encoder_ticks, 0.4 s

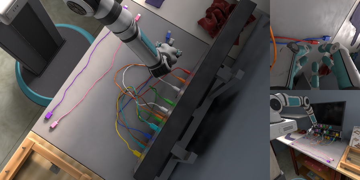R joints -7 80 68 -126 -49 82, 640 227 67, -9 60 -80, 49 73 49, 37, tips 0 -26 147, 25 -8 147, 16 22 147, -15 21 147, -25 -8 146. Torso joints 875. Base. Camera 748 -245 1274, -11 19 -98, 85 53 1
1966,2954,2817,609,1494,2986,37,0,-26,147,25,-8,147,16,22,147,-15,21,147,-25,-8,146,875,0,0,2048

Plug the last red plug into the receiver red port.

1949,2962,2839,666,1534,2965,36,0,-26,147,24,-8,146,16,21,147,-14,21,147,-25,-8,147,875,0,0,2048
